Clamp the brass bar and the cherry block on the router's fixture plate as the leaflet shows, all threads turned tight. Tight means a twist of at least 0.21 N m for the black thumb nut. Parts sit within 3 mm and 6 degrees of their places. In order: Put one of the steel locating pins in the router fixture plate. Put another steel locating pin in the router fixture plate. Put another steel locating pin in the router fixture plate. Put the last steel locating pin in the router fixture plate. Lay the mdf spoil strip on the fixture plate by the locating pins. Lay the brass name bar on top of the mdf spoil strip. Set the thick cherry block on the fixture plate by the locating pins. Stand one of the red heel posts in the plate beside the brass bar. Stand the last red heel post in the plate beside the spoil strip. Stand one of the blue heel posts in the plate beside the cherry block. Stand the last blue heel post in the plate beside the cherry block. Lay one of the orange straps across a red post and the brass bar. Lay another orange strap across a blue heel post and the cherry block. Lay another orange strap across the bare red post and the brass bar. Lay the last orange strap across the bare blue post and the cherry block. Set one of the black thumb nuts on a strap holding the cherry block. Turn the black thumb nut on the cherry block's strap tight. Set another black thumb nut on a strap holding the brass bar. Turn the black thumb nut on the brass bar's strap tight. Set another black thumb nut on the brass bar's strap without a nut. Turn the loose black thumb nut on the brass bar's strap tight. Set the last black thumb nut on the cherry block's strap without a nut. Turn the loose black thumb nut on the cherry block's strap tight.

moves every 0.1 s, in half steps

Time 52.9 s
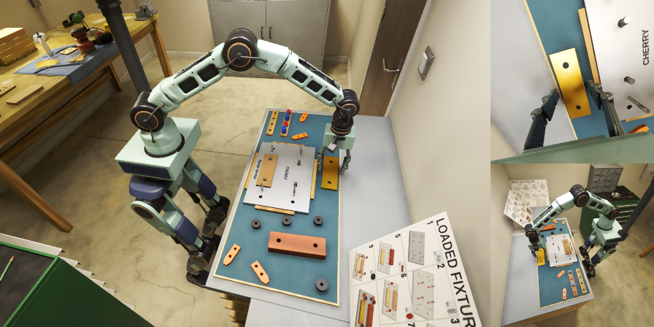C546 R567683418500600500404500527068e491572429

R500518500500500500479
R500510500
hold
R500500500
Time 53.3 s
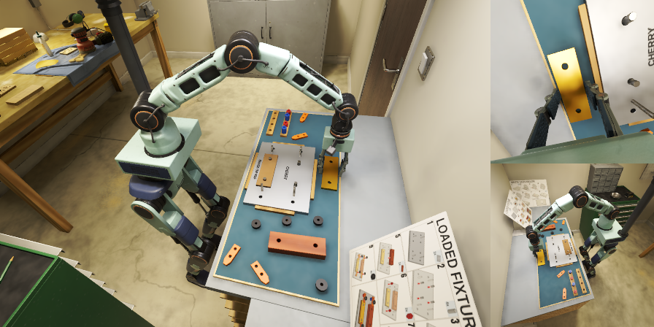C546 R567686418500600500404500527055e492573429

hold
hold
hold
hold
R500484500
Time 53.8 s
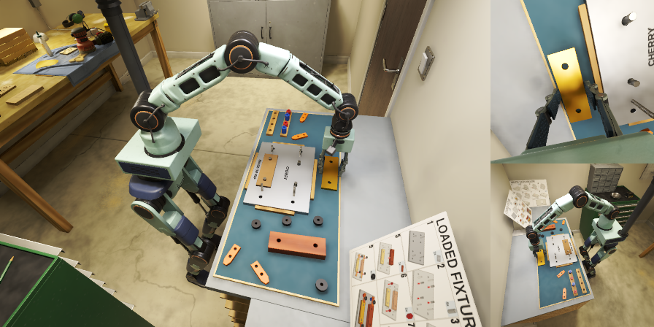C546 R567686418500600500404500527055e492573429

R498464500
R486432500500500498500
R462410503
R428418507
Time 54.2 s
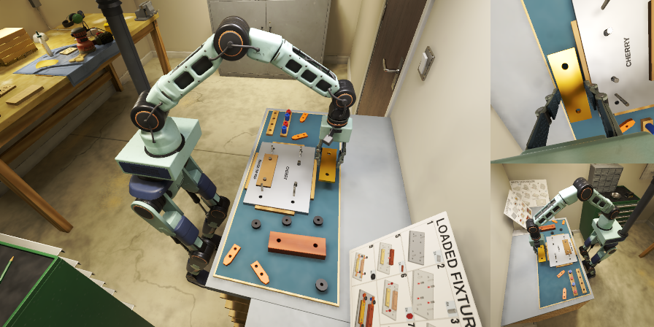C546 R561672419501600499404501527055e486564429

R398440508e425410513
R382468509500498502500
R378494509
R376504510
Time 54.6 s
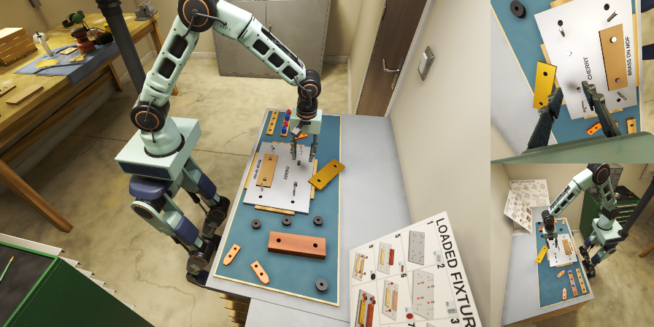C546 R535667421502600500403502526047e468545431

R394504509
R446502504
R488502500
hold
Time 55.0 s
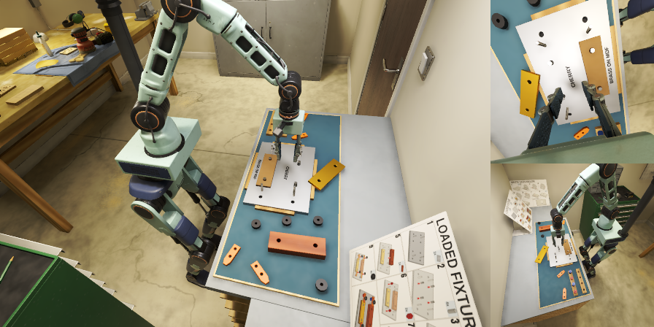C546 R525667422501600500403501526047e460539431

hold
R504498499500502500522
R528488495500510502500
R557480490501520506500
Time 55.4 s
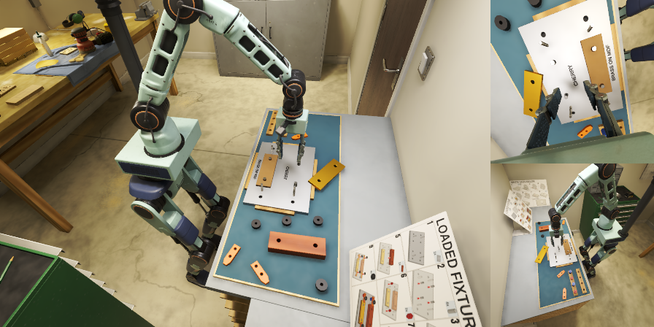C546 R529665421500600500405500531061e461540431

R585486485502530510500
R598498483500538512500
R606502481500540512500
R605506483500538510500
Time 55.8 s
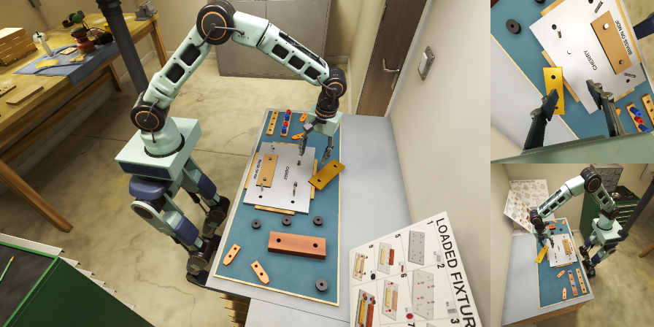C546 R550664417490599502418491556069e478553430

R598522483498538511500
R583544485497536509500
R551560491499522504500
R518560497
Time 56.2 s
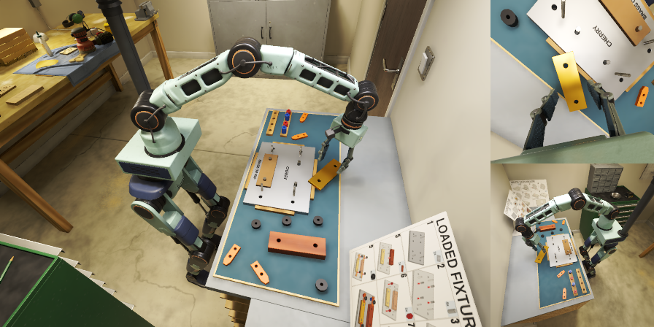C546 R565674414484599503432486572069e494576428

R502536500
hold
R502500500500500498500
hold
R500500500
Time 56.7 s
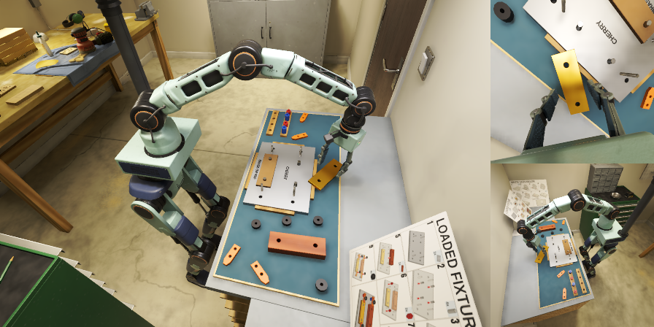C546 R565676414485599503432487572069e494578428

hold
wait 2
R500504500
R498510500500500498500
R498512502
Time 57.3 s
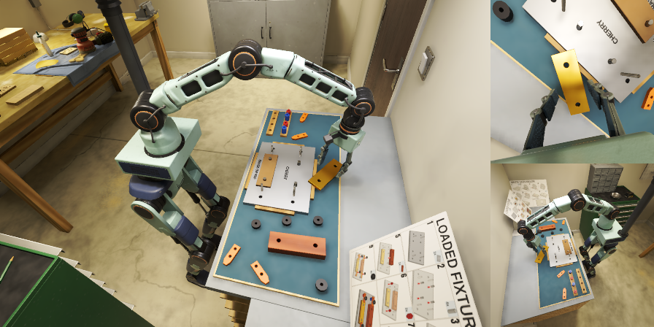C546 R564678414486599503431488572069e494578428

R498510502
R498510500
R498512500
R498512500
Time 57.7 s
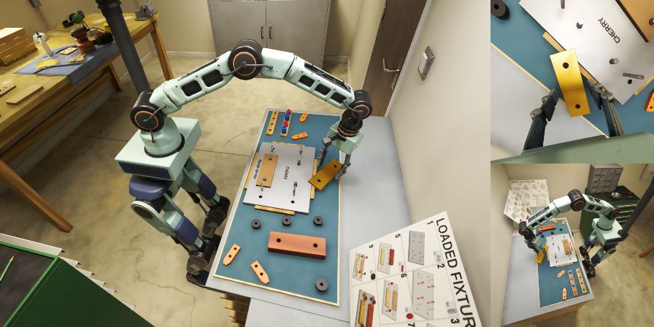C546 R564680415486599503431488572069e494578428

R498512500
R498512500
R498512500
R498512500
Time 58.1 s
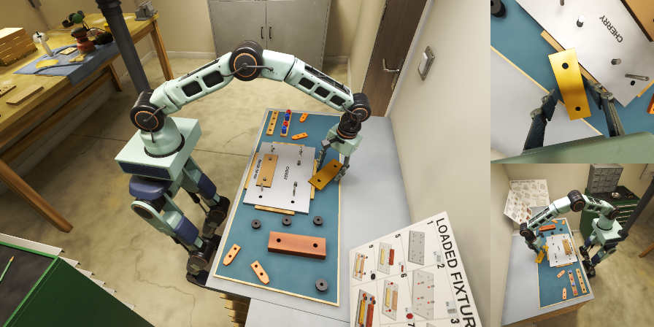C546 R564683415486599503431488572069e495579428

R498510500
hold
R500502500
hold
hold
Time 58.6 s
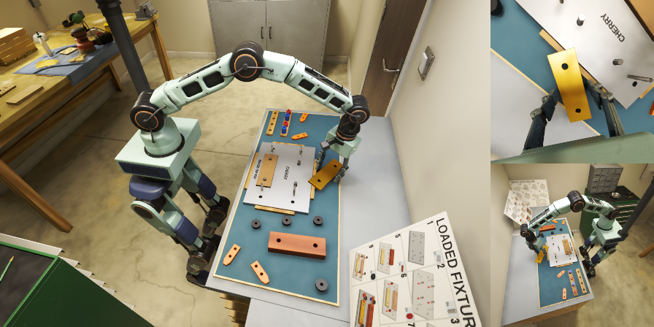C546 R563684415486599503431488572069e495579428

R500498500500500500478
hold
R500500500
hold
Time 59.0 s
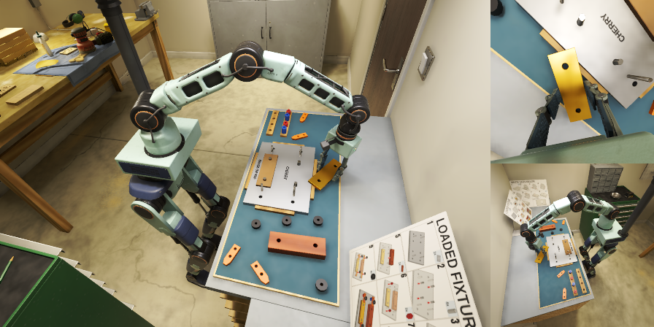C546 R563684415486599503431488572055e495579428

hold
hold
hold
hold
R500466500
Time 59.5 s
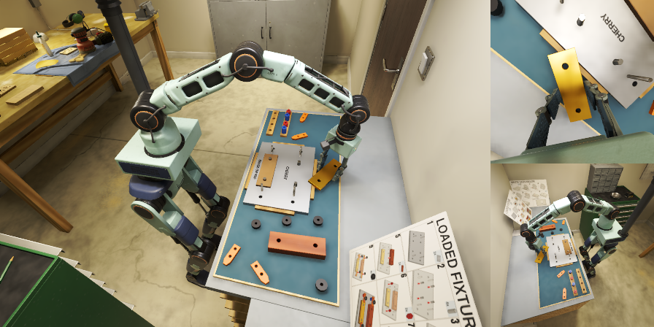C546 R563684415486599503431488572055e495579428

R498432500e483466509
R490402502499494496500
R470396505501486494500
R441422508501480494500
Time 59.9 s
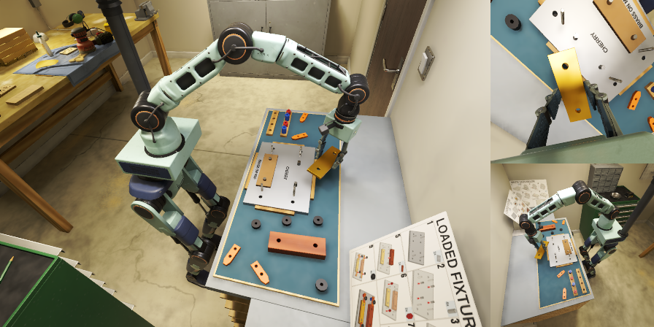C546 R560667415488599503428489568055e488567430

R411456512501476494500
R397482514501474496500
R397490514501474496500
R395494515501474496500
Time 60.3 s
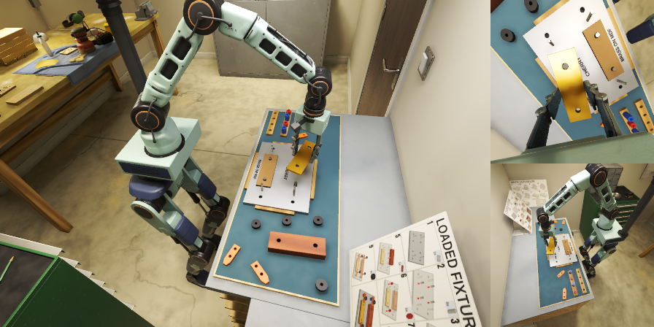C546 R537663419494600501414494551055e471547431

R397494514501474496500
R395494515499474496500
R397498514499476494500
R409520512499476496500
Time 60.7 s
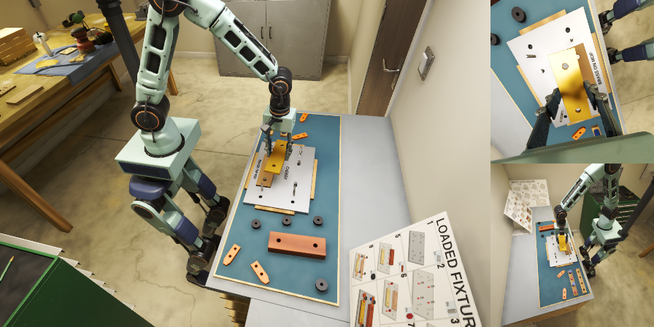C546 R514664422500600500406500533055e453535431

R426544509500478498500
R456558506500486500500
R484556501500496500500
R498532500
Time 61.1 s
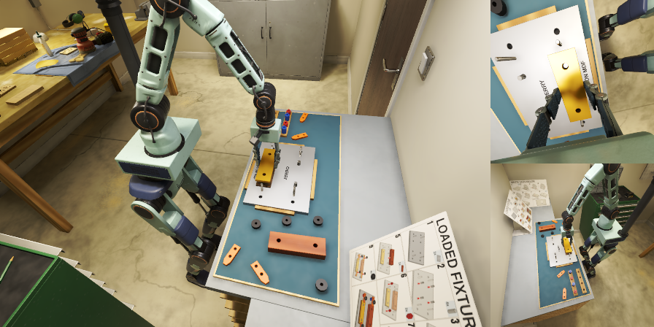C546 R506676423500600500403500525055e454536430

R500508500
hold
R500494500
hold
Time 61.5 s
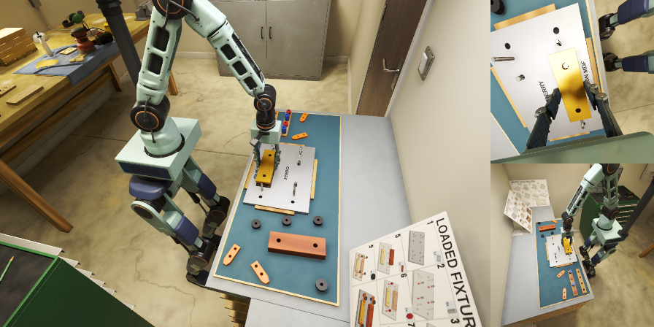C546 R506677423500600500403501525055e455536430

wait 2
R500496500
R500500500e503502508
R500504500
R500504500
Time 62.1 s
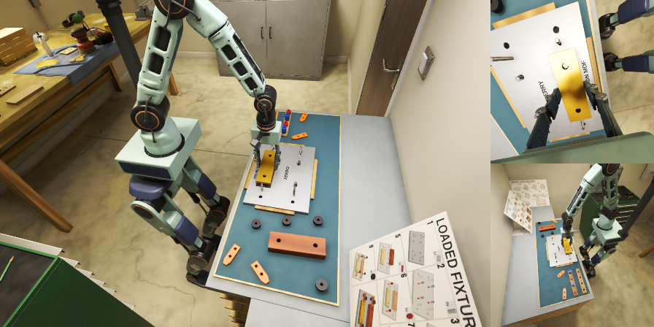C546 R507678423500600500403500525055e456537431

R500504500
R500506500
R500506500
R498502500
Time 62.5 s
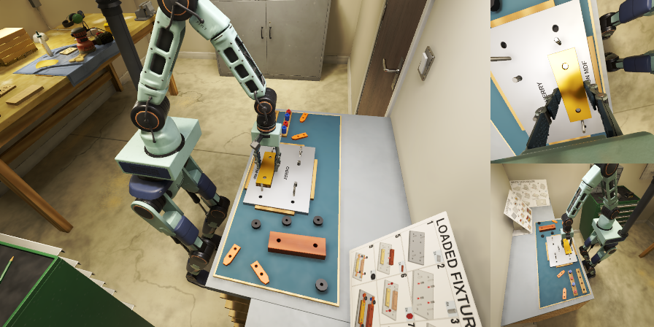C546 R507680423500600500403500525055e458538431

hold
hold
hold
R500500500500500500513
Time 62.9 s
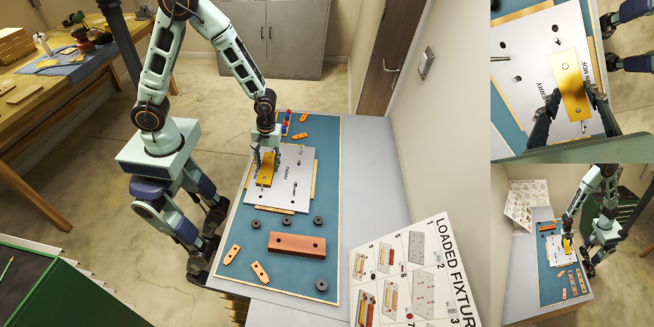C546 R507680423501600500403501525055e458538431

hold
hold
hold
hold
hold
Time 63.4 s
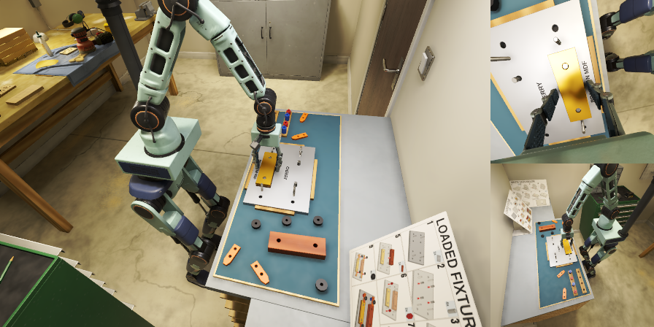C546 R507680423501600500403501525068e458538431

R500490500
R501476494500504500504
R507458468500522500500
R515450436500544500500
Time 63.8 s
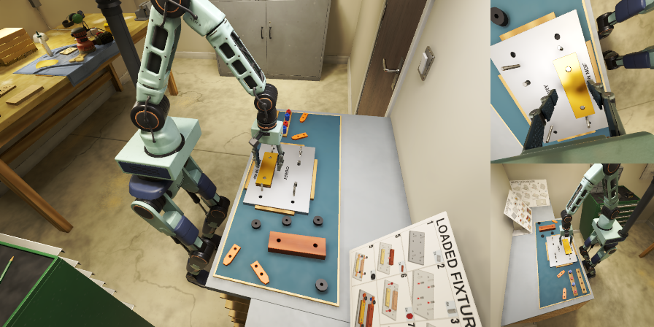C546 R508673419501600500407501535072e454536430

R520464407500556500500
R526482386500564500500
R528498381500564502500
R529500377500566500500
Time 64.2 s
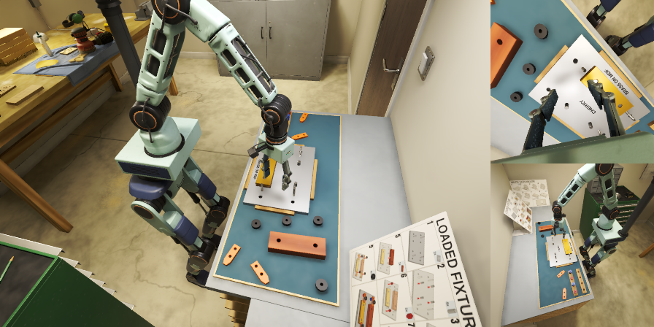C546 R513670394500600500434500575072e457538424

R528500381500564500500
R527500379498564500500
R527502377498564498500e547540465
R527502379498562498500
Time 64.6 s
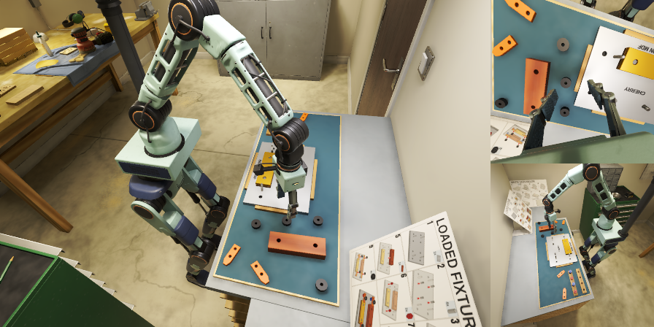C546 R519670367500600500478500597072e467545416

R527500379498564498500
R527504388498560498500
R520522417500544498500
R512538451500526500500
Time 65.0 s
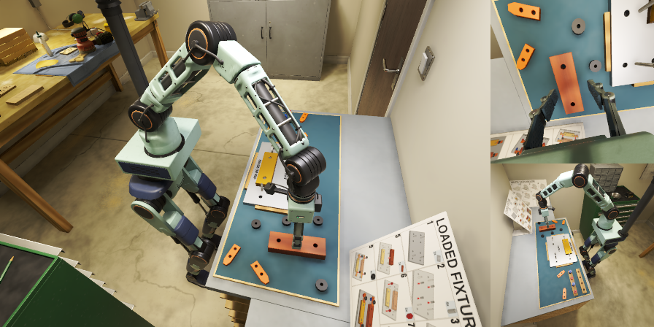C546 R523673346500600501516499599072e476557405

R504528479
R501510494498502498500
hold
hold
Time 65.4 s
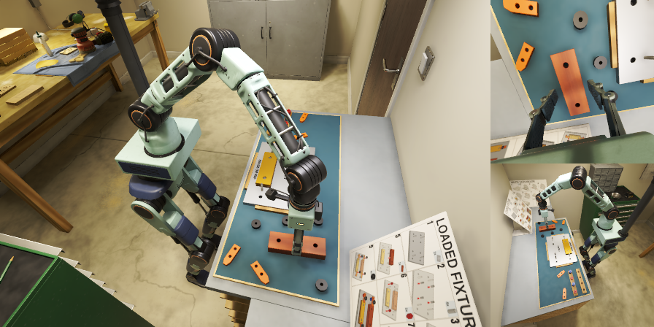C546 R523675344500600500519500598072e478560403

hold
hold
hold
R500514500
R500528500
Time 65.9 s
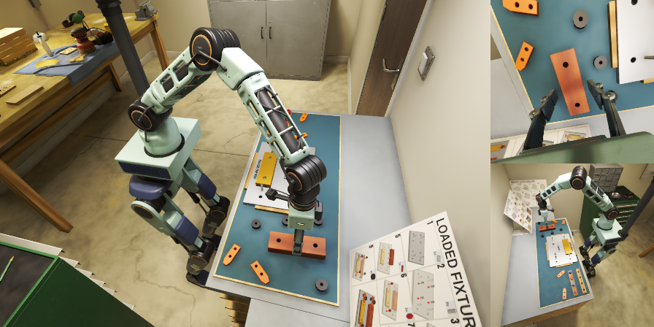C546 R524676344500600500519500598072e478560403

R500534500
R500530500500500500475
R500518500
hold
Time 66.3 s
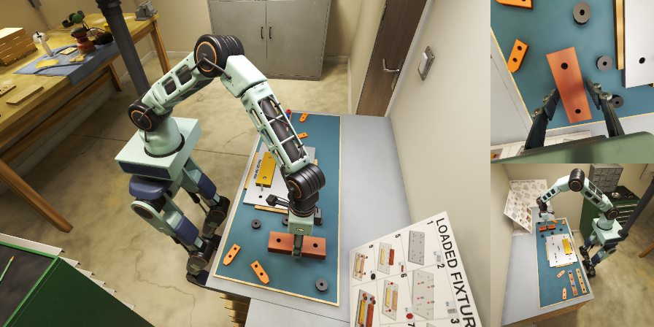C546 R524682344500600500519500598060e480563402

hold
hold
hold
hold
R500500500500500500490
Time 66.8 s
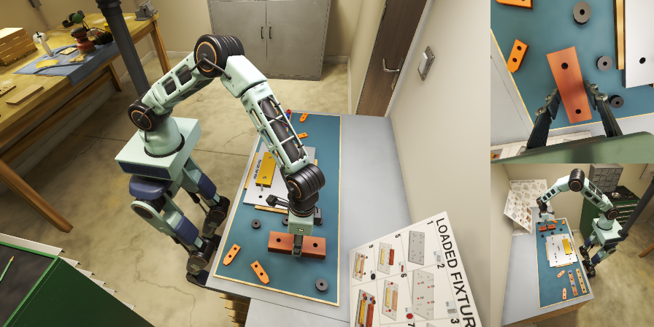C546 R524682344500600500519500598055e480563402

hold
hold
hold
hold
R500484500
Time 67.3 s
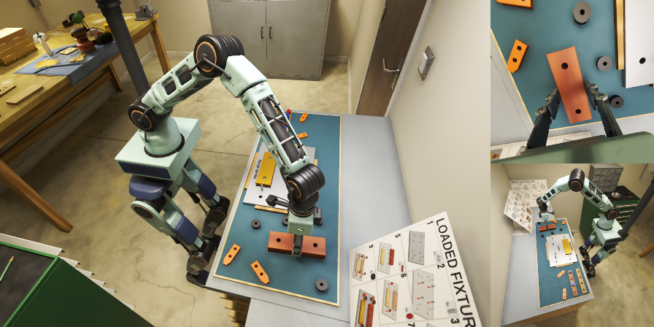C546 R524682344500600500519500598055e480563402

R500466500
R500436500
R501414504500494500500
R504400522500472500500e469456530
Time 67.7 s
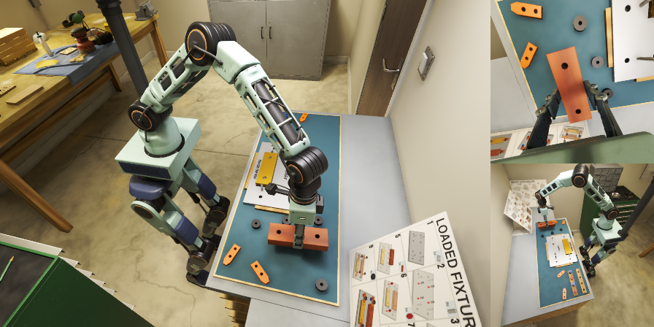C546 R524667345501600500514500599055e475557404

R508406545500450502500
R514432577500438502500
R515466599500436500500
R516488613500438500500
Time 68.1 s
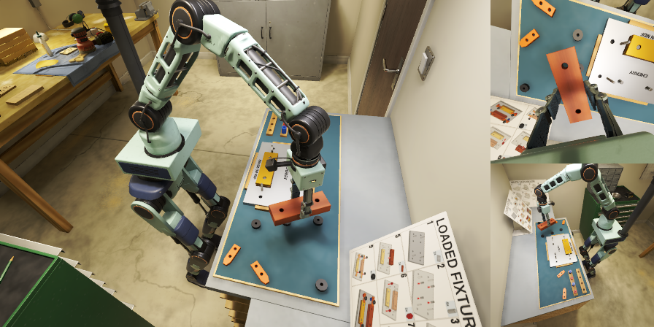C546 R527655363501600499469501595055e468547413

R516496615500438500500
R517500617502436502500
R516500613502438502500
R516500615502438500500
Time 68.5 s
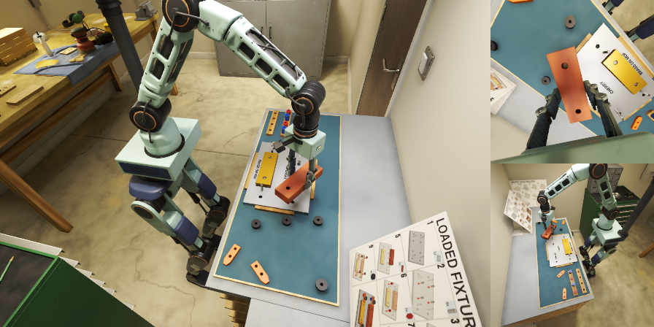C546 R530655388500600499428501569055e463542421

R516498613500440500500
R516498613502438500500
R515506607502442500500e501498530
R512542579502458500500
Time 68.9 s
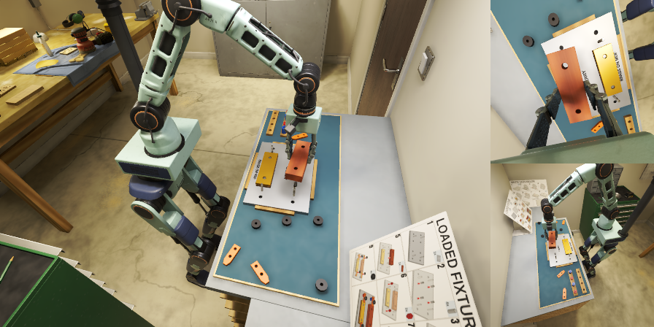C546 R534656412501600499405501532055e461540428

R506578548502476500500
R501582516502490500500
R499562504
R498532500
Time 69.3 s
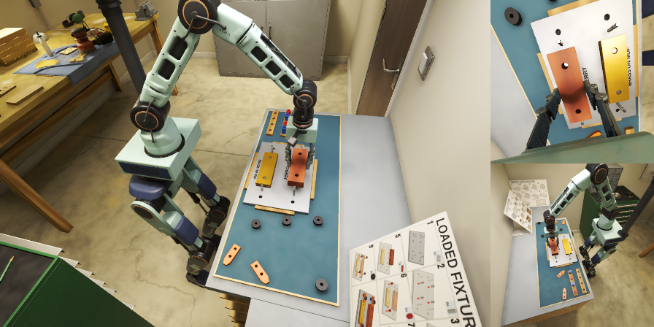C546 R534672416500600500403500524055e469545429

hold
hold
hold
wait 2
R500498500498500500500
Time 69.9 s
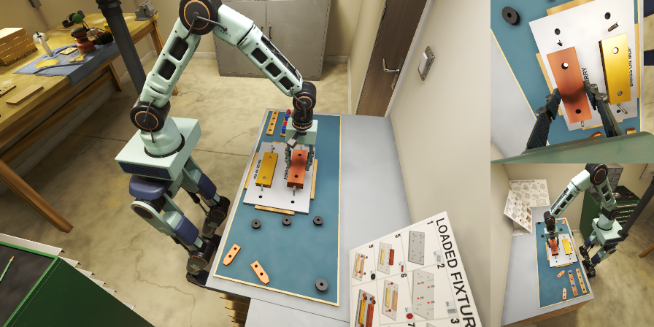C546 R535672416501600500403500525055e469546429

hold
hold
hold
R500502500
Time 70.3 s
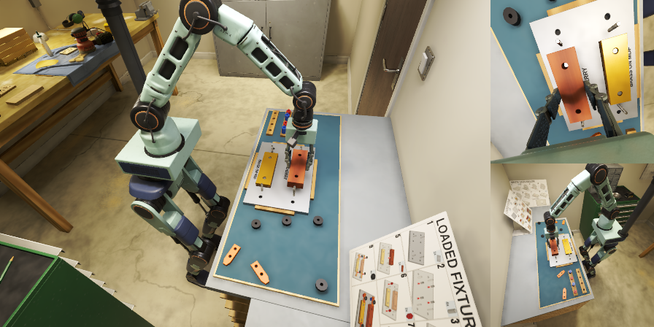C546 R535672416500600499403501525055e469546429

R500506502
R500508502
R500508500
R500510500
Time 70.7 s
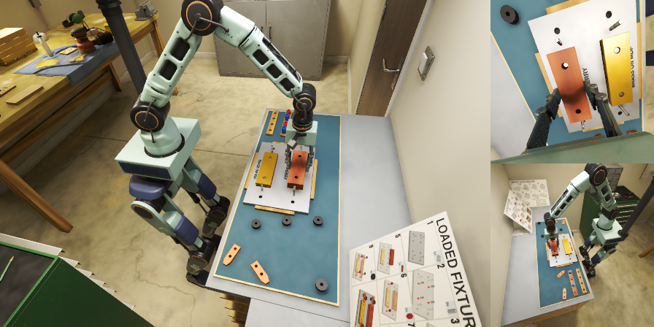C546 R535674416500600499403500525055e470547429

R500510500
R500510500
R500510500
R500510500
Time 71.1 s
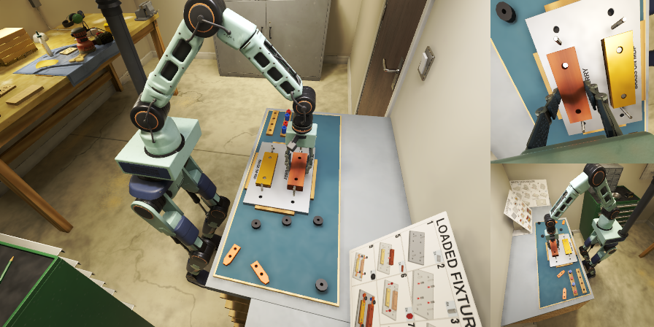C546 R535677416500600499403500525055e472548429

R500510500
R500508500
R500504500
hold
hold
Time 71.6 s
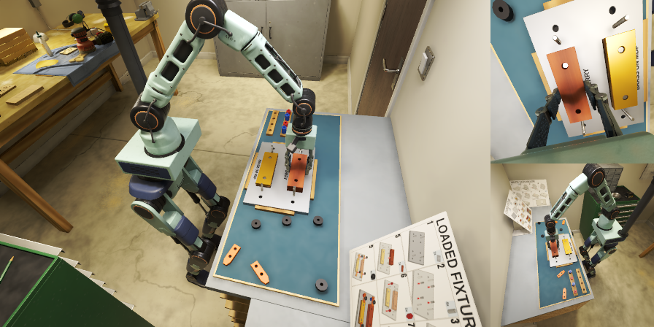C546 R535678416500600500403500525055e472549429

R500502500500500500513
hold
hold
hold
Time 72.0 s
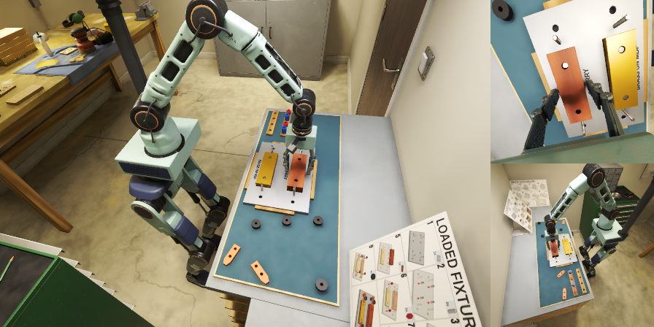C546 R535679416500600500403500525068e473549429

hold
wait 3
R500484500
R501466504
R502448520
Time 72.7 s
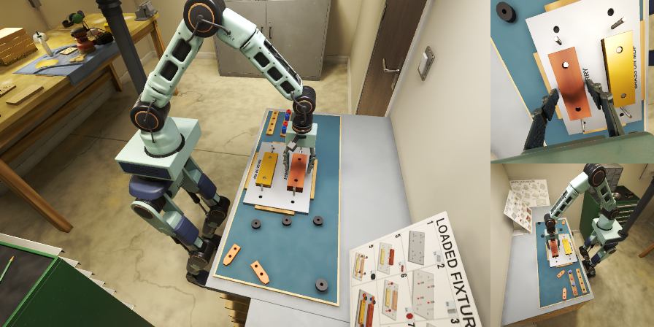C546 R535675416500600500403500525068e471547429

R502440544500500500470
R503460577
R502486603
R502500617
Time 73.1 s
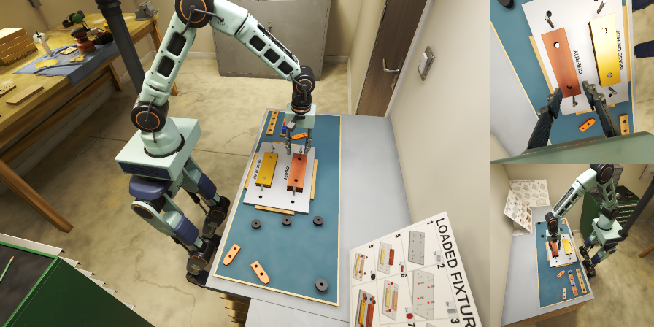C546 R535667432501600500403501525043e466543435

R503500619e502506555
R502500615e502510555
R504500617e503512550
R504500617e505514550
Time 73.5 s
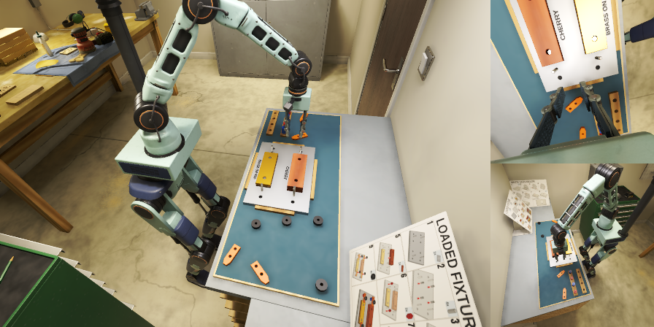C546 R536666457500600499403501525038e466545447

R504500615
R502502617
R502502615
R504500613
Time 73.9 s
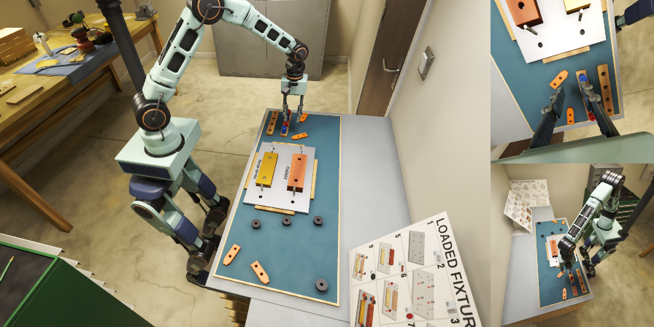C546 R537666483500600499403501525038e468550458

R504500613
R502504617
R501512611
R502524581
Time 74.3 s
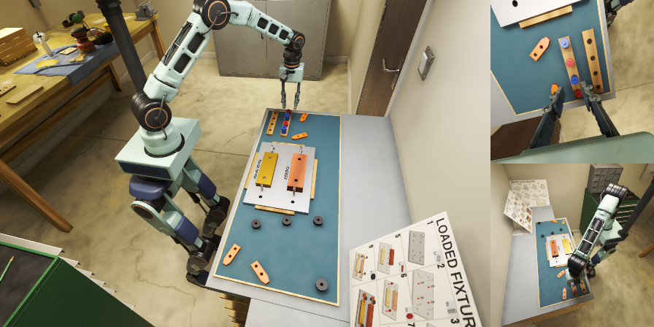C546 R538667508500600499403500525038e470558470

R503532550
R502524524
hold
hold
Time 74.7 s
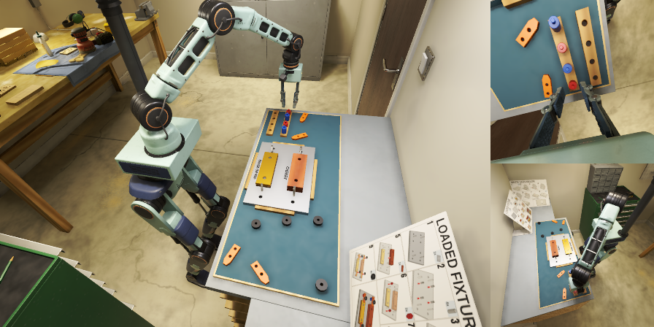C546 R538672515500600499403501525038e472563474

hold
R500500500
hold
hold
R500510502
